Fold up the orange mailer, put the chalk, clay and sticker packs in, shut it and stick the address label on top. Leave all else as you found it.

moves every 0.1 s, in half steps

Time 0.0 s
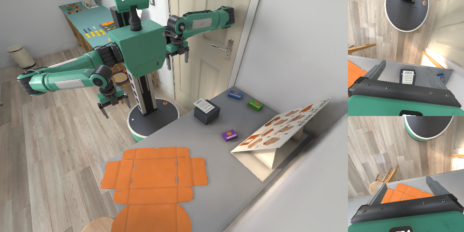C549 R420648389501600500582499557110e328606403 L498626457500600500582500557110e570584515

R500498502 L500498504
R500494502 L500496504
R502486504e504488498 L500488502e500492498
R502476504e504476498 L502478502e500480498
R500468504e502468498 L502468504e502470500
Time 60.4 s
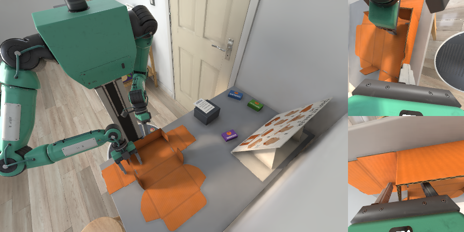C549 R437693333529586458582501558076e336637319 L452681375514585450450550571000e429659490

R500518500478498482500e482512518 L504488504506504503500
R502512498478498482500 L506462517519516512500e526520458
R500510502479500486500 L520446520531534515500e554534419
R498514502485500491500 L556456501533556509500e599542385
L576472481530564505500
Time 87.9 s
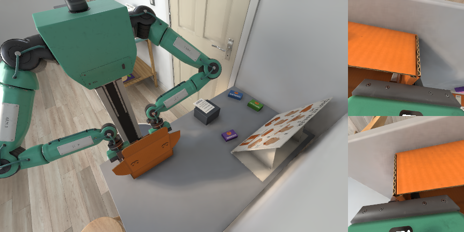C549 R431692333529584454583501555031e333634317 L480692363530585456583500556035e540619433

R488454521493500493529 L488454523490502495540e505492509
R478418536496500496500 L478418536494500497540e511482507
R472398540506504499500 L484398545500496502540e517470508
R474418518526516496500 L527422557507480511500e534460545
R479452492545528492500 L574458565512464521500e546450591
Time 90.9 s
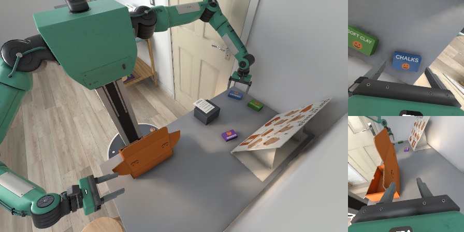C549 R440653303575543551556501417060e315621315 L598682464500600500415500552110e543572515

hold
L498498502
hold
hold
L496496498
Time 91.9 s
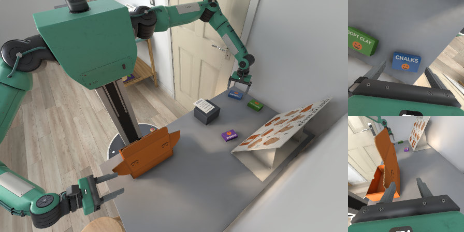C549 R440653303575543551556501417060e315621315 L598682464500600500415499552110e543572515

L498506504
L499522508500502498500
L501534506
L500536502
L498534502
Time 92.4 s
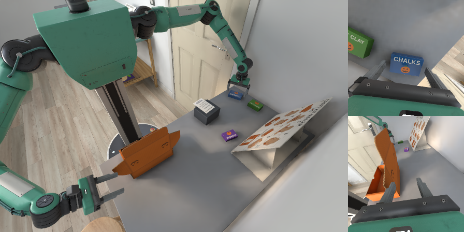C549 R440653303575543551556501417060e315621315 L598690465500600500415500553110e544575512

L498532500
L498522502
L498508502
hold
hold
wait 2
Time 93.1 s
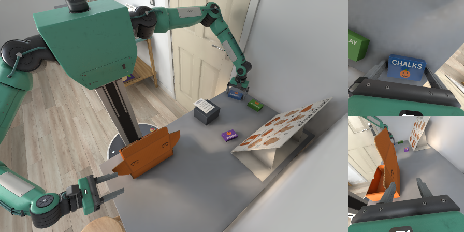C549 R440653303575543551556501417060e315621315 L598694465500600500415500553110e545577510

hold
hold
hold
L498498502500500500474
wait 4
L498496500500500500493
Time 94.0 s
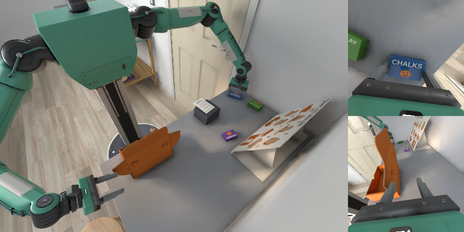C549 R440653303575543551556501417060e315621315 L598694465500600500415500553090e545577510

L498478500500500500504
L498442500
L490410495
L479392486500502500500
L457406466500504500500
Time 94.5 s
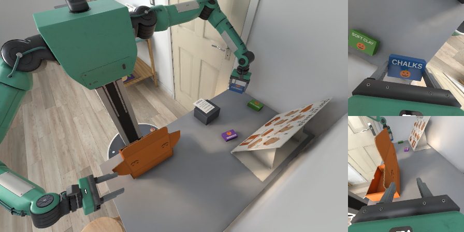C549 R440653304575543551556501417060e315621315 L596675463501600500416500554090e541570517

L429442443500508502500
L411472425500510502500
L407486419500508502500
L405492421500508502500
L403494420500510500500
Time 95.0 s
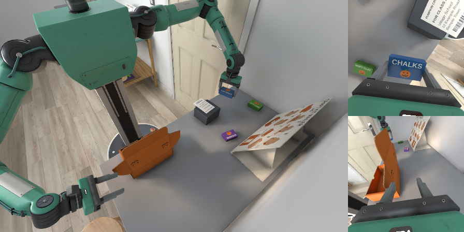C549 R440653303575543551556501417060e315621315 L572669442500600501420500561090e541569518

L403494420500510500500
L405492421500510500500e526526460
L405492421500510502500e529524452
L405492421500510502500
L405494423500510500500
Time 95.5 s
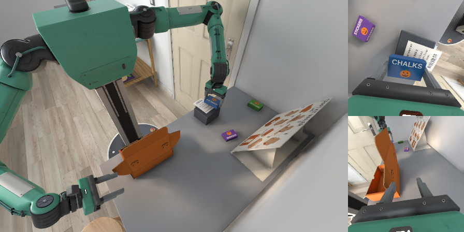C549 R440653303575543551556501417060e315621315 L546667420500600501426500568090e547575507

L401498424500508500500
L399498426500508500500
L398498430500508502500
L398500432498508502500e519542405
L398500432498508500500
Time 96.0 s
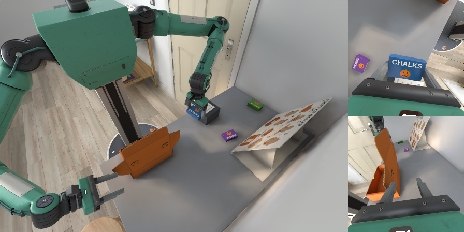C549 R440653303575543551556501417060e315621315 L519668400500600500432500573090e553587485

L398500434500508500500
L398502434500508500500
L396502434500508500500e492548377
L396502434500508500500e477560379
L396500432500508500500e452600397
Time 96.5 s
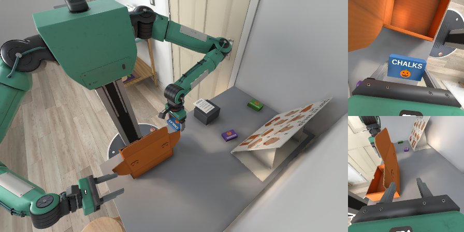C549 R439653303575543551556501417060e315621315 L491669380500600500437500578090e552601453

L398502432500506500500e426626411
L398502434498506500500e414618413
L398502434498508500500e410596411
L398502434498508500500e408576409
L400502434498506500500e410554409
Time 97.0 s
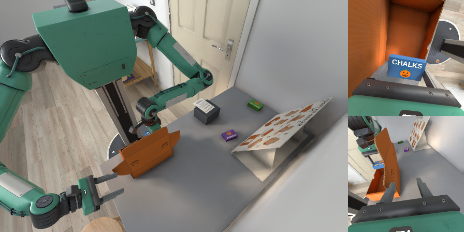C549 R439653303575542551556501417060e315621315 L463670362500600500442500582090e529630429

L400504432498506500500e410538409
L402508428498506500500
L419530438
L448564457
L476580478
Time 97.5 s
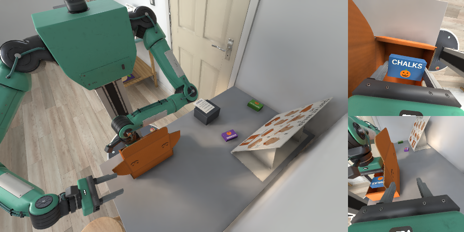C549 R439653303575542551556501417060e315621315 L442680346500600501445500583090e508638410

L495570493
L502556502e495508510
L504548504
L504534502
L502516502
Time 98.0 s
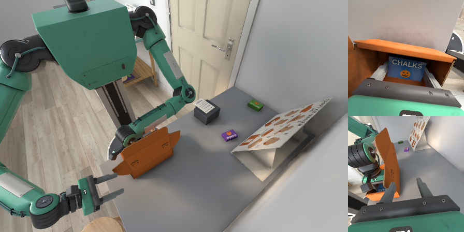C549 R439653303575542551556501417060e315621315 L441693345500600500445500583090e505641413

hold
hold
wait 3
L502498504
hold
L502498504
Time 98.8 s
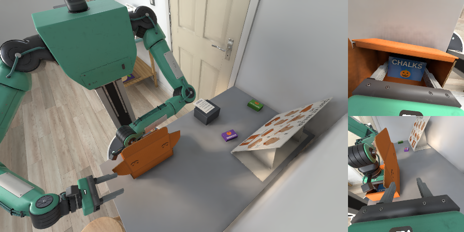C549 R439653303575542551556501417060e315621315 L442693345500600500445500583090e505641413

hold
hold
L500498502500500500514
L502492502
L502464502
L502430504
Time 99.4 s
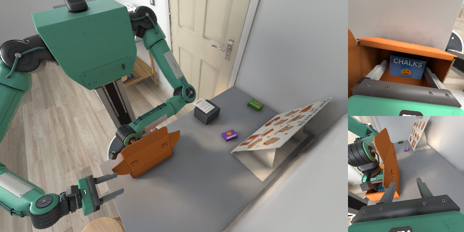C549 R439653303575542551556501417060e315621315 L442690345500600500445500583104e506641413

L511408515e524474484
L527404529e539470496
L558434550e555478531
L584468568e570486567
L597488576e576486588
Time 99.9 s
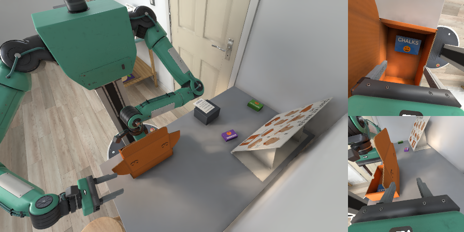C549 R439653303575542551556501417060e315621315 L454671355500600499445501583104e518635419

L599494574502498500500e574480593
L602496572e569472599
L600496570502498500500e565466603
L600496570500498500500e558460604
L600496570500496500500e552456607
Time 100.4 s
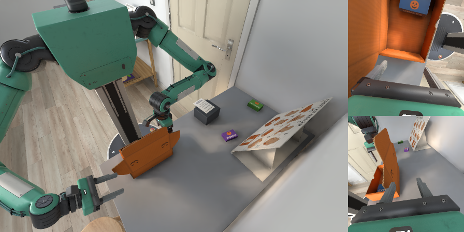C549 R439653303575542551556501417060e314621315 L481670374500600500443500582104e537627447

L600496568e544450607
L600496568e538442608
L600496570500498500500e530438605
L600496570500496500500e524432605
L600494568
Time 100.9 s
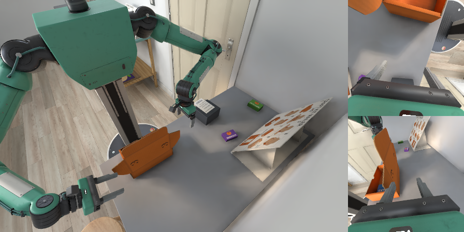C549 R439653303575542551556501417060e315621315 L509669392500600500441500581104e547611477

L600496568500498500500
L602496566
L602496564500498498500
L605498558500496498500
L608500552500496500500
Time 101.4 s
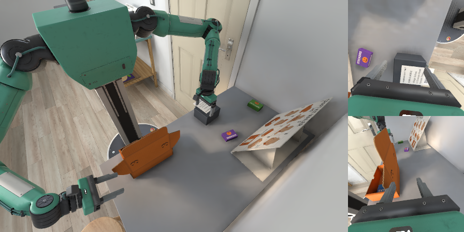C549 R440653303575542551556501417060e315621315 L537668410500600500440500580104e547592500

L610504549
L612504543500498500500
L615504537500496498500
L615506535
L615508533498498498500
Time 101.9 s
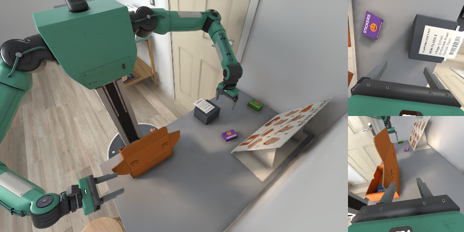C549 R440653303575543551556501417060e315621315 L569670421500600501438499578104e546584506

L615506533498498500500
L613506533500498500500e508508481
L611506533500496498500
L615504533
L613506533500498498500
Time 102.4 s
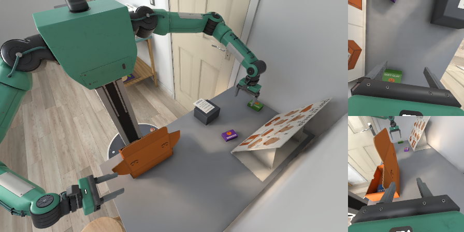C549 R440653303575543551556501417060e315621315 L601672430499600500436500577104e548587501

L613510533500498498500
L604518528
L569534519
L531544507500498496500
L508530503
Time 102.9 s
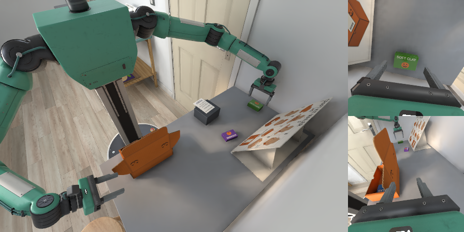C549 R440653303575543551556501417060e315621315 L623680437499600499435500576104e550597488

R496498502 L498508502502500498500
hold
hold
hold
hold
L496498500
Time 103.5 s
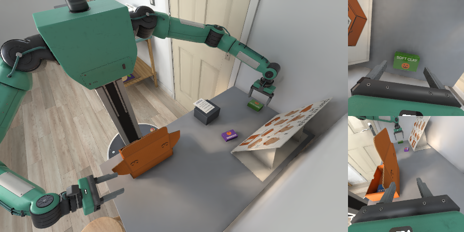C549 R440653303575543551556501417060e314621315 L623682437500600500435500576104e550598487

L494496497
hold
hold
hold
L500516504500500500497
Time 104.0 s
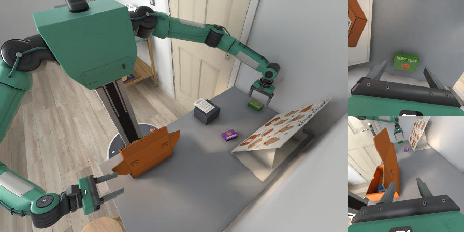C549 R440653303575543551556501417060e314621315 L623682437500600500435500576102e550597487

L501532506500502500500
L502538504
L500536500
L498532500
L498528500
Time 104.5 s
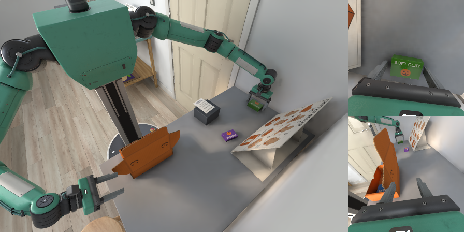C549 R440653303575543551556501417060e315621315 L623692437500600500436499576101e549603482

L498516502
hold
hold
hold
hold
L498498502500500500474
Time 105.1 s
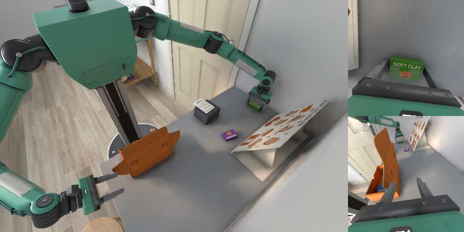C549 R440653303575543551556501417060e314621315 L623694437500600500436499576099e549604481

hold
hold
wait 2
L498496500498500498493
L498490500
L498460500500500500500
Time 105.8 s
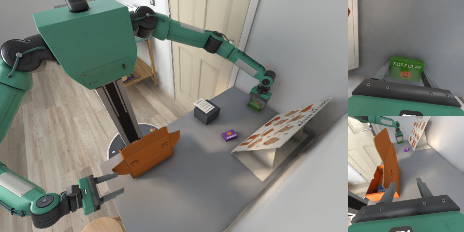C549 R440653303575543551556501417060e314621315 L623694437500600500436500576080e549604482

L494424499e508460527
L480398498e508444545
L461392492
L427422483
L396458474500502502500
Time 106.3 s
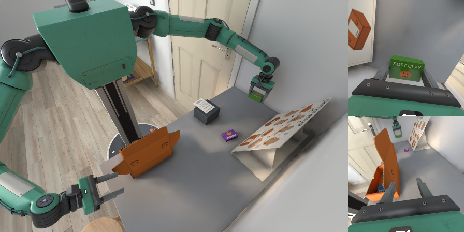C549 R440653304575543551556501417060e314621315 L615671435501600500436500576080e549590496

L381482467500504502500
L377490466
L375494466500502502500
L377492466500502502500
L377494466500502502500
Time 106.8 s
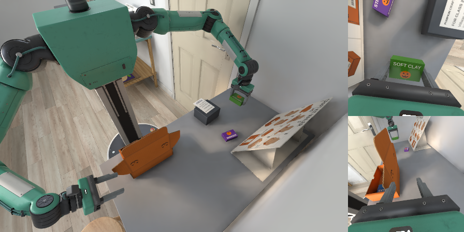C549 R440653303575543551556501417060e315621315 L583669426501600500438500578080e546583506

L377494466500502502500
L377494466500504502500
L379494466
L379494462500502502500e506524476
L381496459e509532465
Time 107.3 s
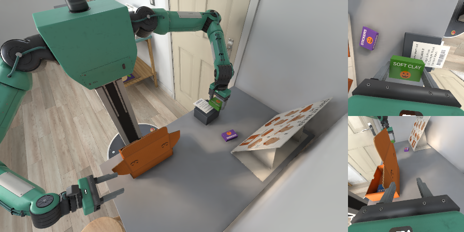C549 R440653303575543551556501417060e315621315 L550668416500600500439500580080e547586505

L384496451500504500500
L386498447
L391500441500502500500
L393500438500504500500
L396500434
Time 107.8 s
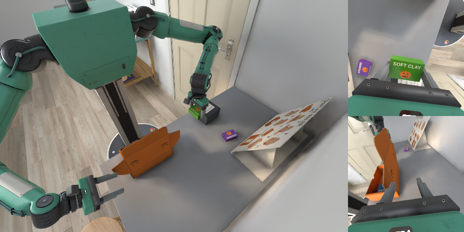C549 R440653303575543551556501417060e315621315 L520668400500600500441500581080e548602488

L396502432500502500500
L396502432500502500500e483572388
L396502434500504500500e477562385
L396502434e467560384
L396500434500502502500e459556386
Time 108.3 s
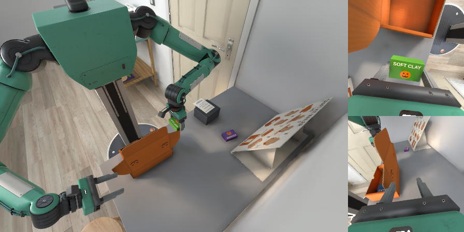C549 R439653303575543551556501417060e315621315 L492669381500600500443500582080e542622458

L398500434500504500500e450550387
L398502434e442544388
L398504432498502500500e438538392
L402508434e433530399
L415530438e435526418
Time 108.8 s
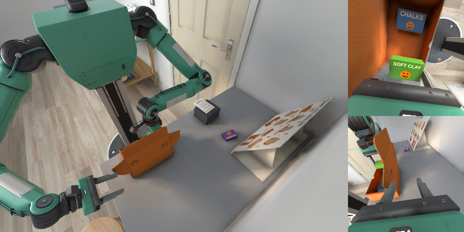C549 R439653303575542551556501417060e314621315 L464671362500600500445500583080e526633428

L435554446
L465568469
L493570491
L504564504
L502550504
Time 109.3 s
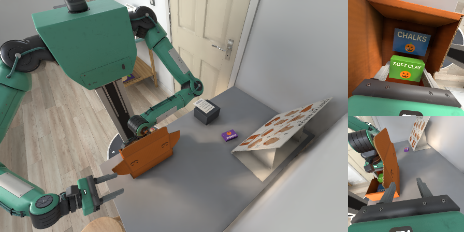C549 R439653303575542551556501417060e314621315 L455688354500600500445500583080e516640423

L494534497e492504497
L487518493
L490506495
hold
hold
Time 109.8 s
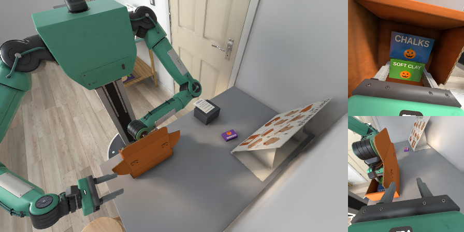C549 R439653303575542551556501417060e314621315 L453693353500600500445500583080e514641422

hold
hold
L502498504
L504500504
hold
hold
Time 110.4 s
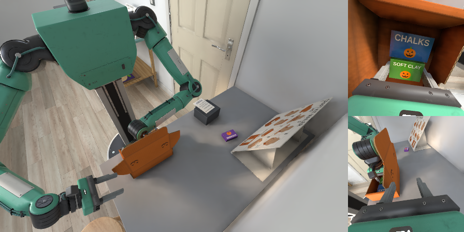C549 R439653303575542551556501417060e314621315 L453693353500600499445501584080e515641423

hold
L502500502500500500514
L502494502
L500462502
L501424506502500500500
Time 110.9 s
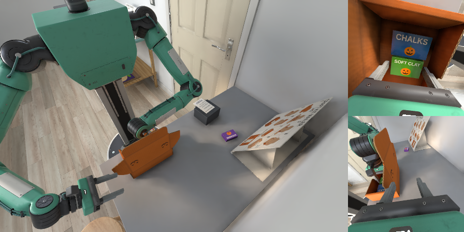C549 R439653303575542551556501417060e315621315 L453688353500600499445500583094e515640422

L514404517e527472491
L535406533500504500500e543466508
L563436554500516500500e562464542
L584472572500534500500e575460573
L590490573500550500500e579452582
